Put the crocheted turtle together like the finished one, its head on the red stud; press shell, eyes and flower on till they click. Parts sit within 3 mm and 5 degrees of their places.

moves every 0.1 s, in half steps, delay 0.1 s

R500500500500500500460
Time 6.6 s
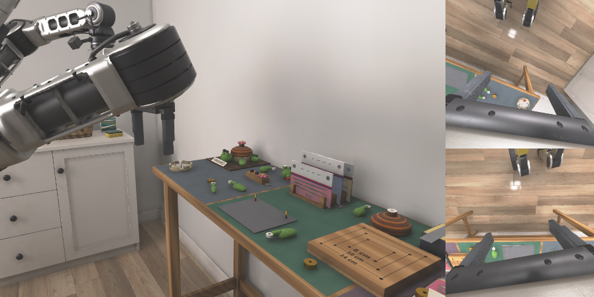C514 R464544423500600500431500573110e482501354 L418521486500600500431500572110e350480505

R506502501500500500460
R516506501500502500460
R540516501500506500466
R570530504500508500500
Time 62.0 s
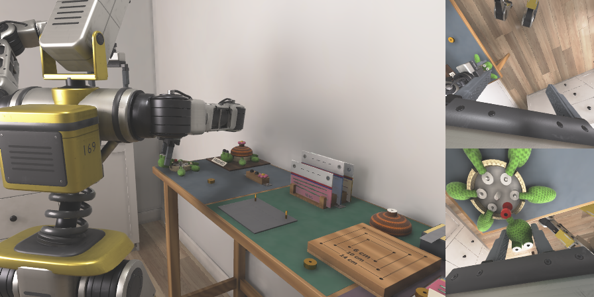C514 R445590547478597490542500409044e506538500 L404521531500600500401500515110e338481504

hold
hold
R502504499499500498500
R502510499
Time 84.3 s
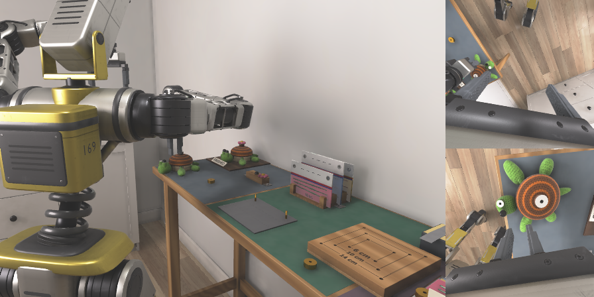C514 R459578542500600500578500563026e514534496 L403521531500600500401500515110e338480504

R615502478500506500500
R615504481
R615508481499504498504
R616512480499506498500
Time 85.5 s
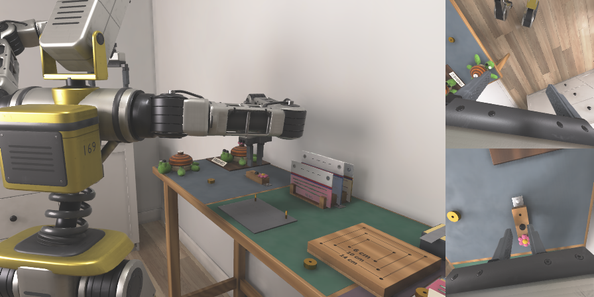C514 R530585529500600500584500555030e543533458 L404521531500600500401500515110e338480504

hold
hold
R498514501
R497528500
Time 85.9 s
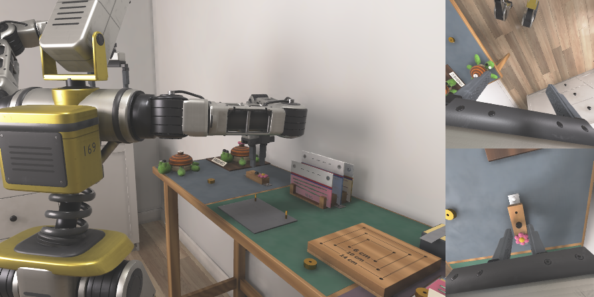C514 R531585528500600500584500555030e543533457 L404521531500600500401500515110e338480504

R499532498
R499528498
R500518500
hold
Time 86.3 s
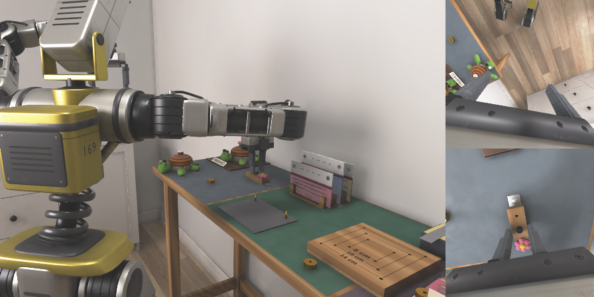C514 R531591528500600499584500555030e543535457 L403521531500600500401500515110e338480504

hold
R500500500501500502477
hold
hold
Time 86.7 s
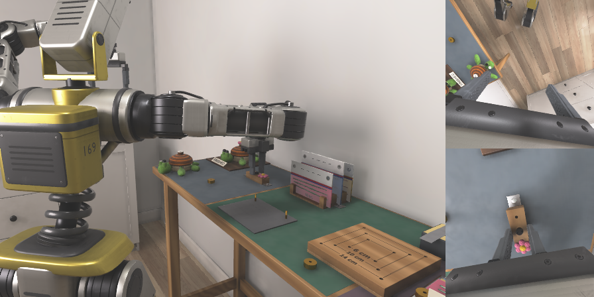C514 R531592528500600500584500555016e543535457 L403521531500600500401500515110e338480504

hold
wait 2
R500492500
R497484500
R487468502
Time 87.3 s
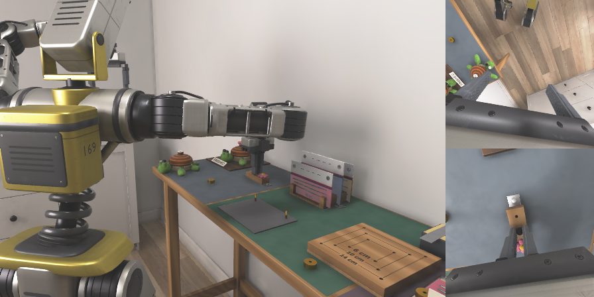C514 R531591528500600500584500555013e543535457 L404521531500600500401500515110e338481504

R470454507
R435450516499498498500
R399452521499496498500
R380466526500494500500
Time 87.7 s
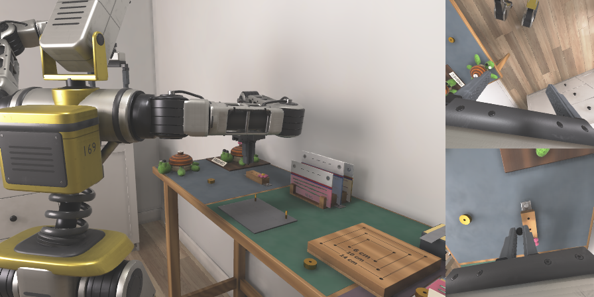C514 R520581530500600500583500556013e542533461 L404521531500600500401500515110e338480504

R373482526
R371494527500496500500
R370498528500494500500
R370500528500494503500
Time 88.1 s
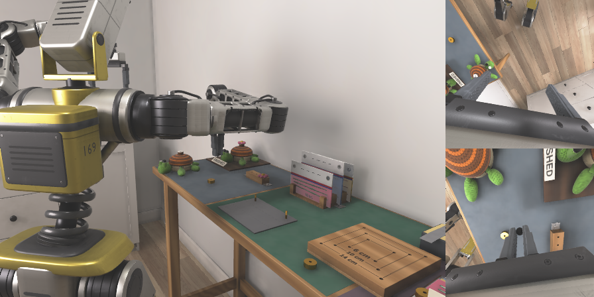C514 R492577537501600500581499559013e534533476 L404521531500600500401500515110e338480504

R371502527500494503500
R371502527500494500500
R371500527
R380500526501496502500
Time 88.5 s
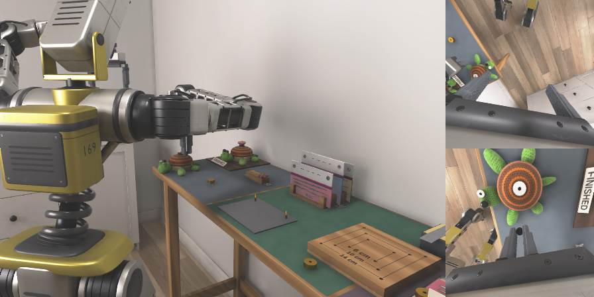C514 R460577544501600499578500562013e513534497 L403521531500600500401500515110e338480504

R395502522501494502500
R429512515
R464520509
R488516504
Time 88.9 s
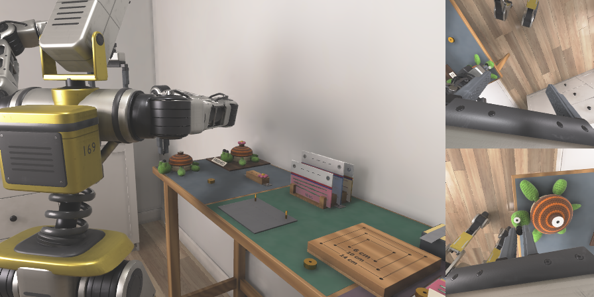C514 R444579547500600499577500564013e501534504 L403521531500600500401500515110e338480504

hold
hold
hold
R498508504
R493516508
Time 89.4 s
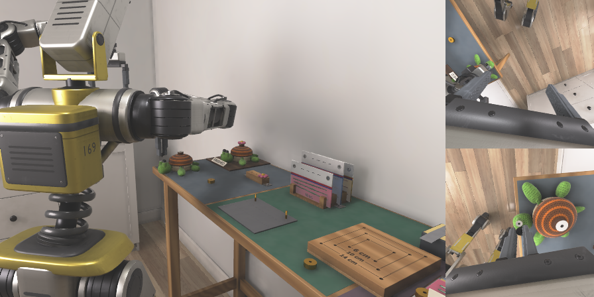C514 R443580548500600500577500564013e500535504 L403521531500600500401500515110e338480504

R495520506
R498518501
R500514500
R500512500
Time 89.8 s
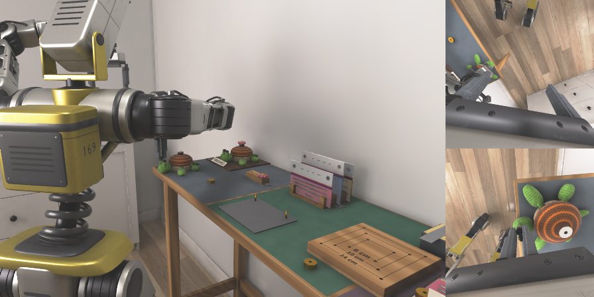C514 R442584549500600500576500564013e498537504 L403521531500600500401500515110e338481504

R500512500
R500512500
R500516500
R502520499
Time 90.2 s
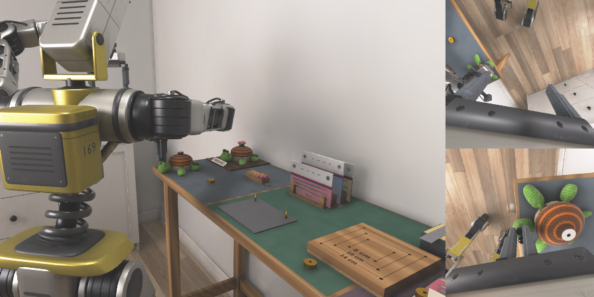C514 R442586549500600500576500564013e498538504 L403521531500600500401500515110e338480504

R503520500
hold
R503514498
R503510498
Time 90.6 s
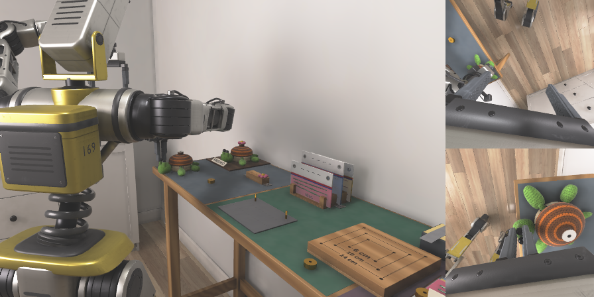C514 R442586549500600501576500564013e498538504 L403521531500600500401500515110e338480504

R502504499
R502502499
R502500499
hold
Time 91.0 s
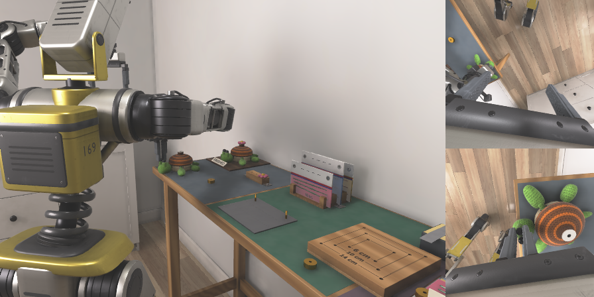C514 R442586549500600500576500564013e498538504 L403521531500600500401500515110e338481504

hold
hold
R500500500500502500513
hold
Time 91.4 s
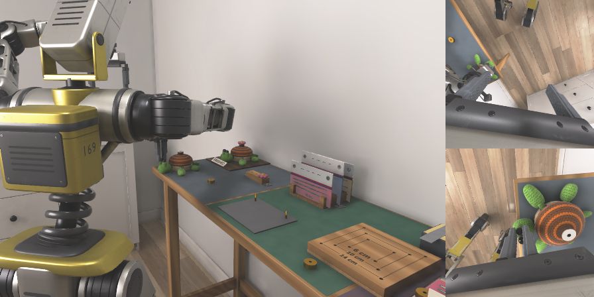C514 R442586549500600500577500564013e498538504 L403521531500600500401500515110e338481504

hold
hold
R500492500
R503476500
R513468498
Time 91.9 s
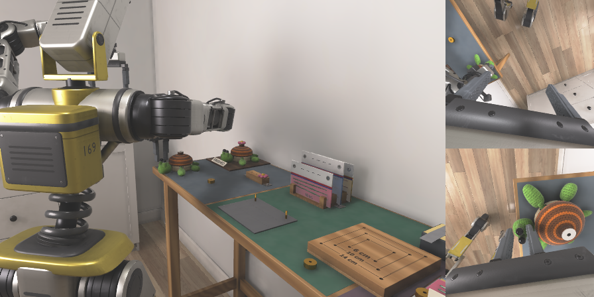C514 R442585549500600500577500564026e498537504 L404521531500600500401500515110e338480504

R533472491
R559484482500502500500
R587494474500504500500
R606498469500506500500
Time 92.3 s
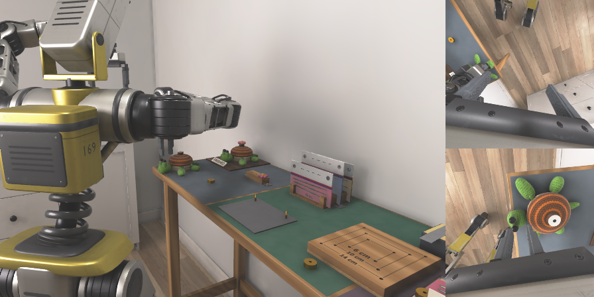C514 R449580547500600500577500563026e505535502 L403521531500600500401500515110e338481504

R614500466500506500500
R614502466499506498500
R614502466499506498500
R614502466e569490422
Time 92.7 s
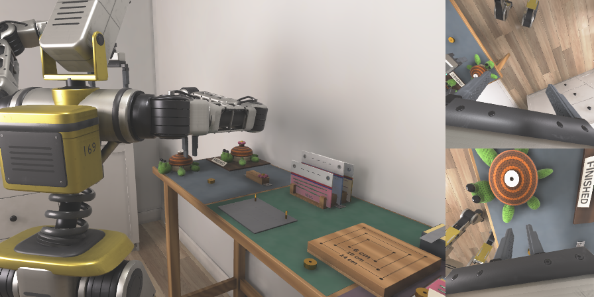C514 R474580539500600501580500560026e524535488 L404521531500600500401500515110e338481504

R614506466500504500500
R615510468500506500522
R615512468497506500500
R614512466499506498500
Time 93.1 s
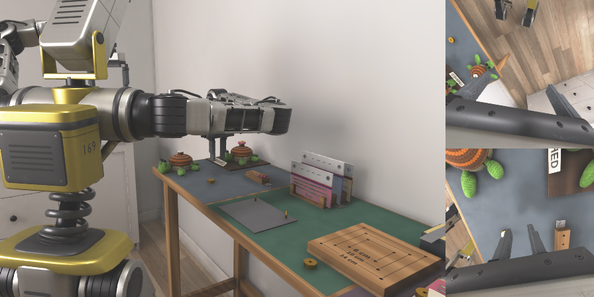C514 R499581531500600501582500557046e537534471 L403521531500600500401500515110e338480504

R614512466500506500500
R608512468500506500500
R600510471
R578508478499504498500
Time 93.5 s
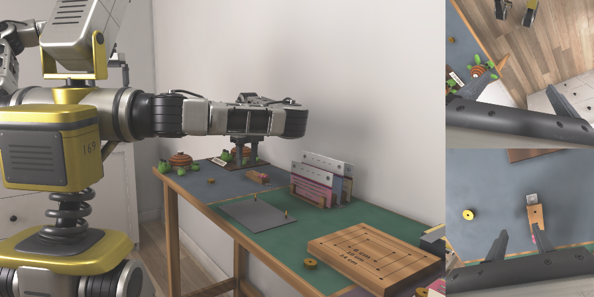C514 R524583524500600500585500553048e544533455 L404521531500600500401500515110e338480504

R547504486
R521502495
hold
hold
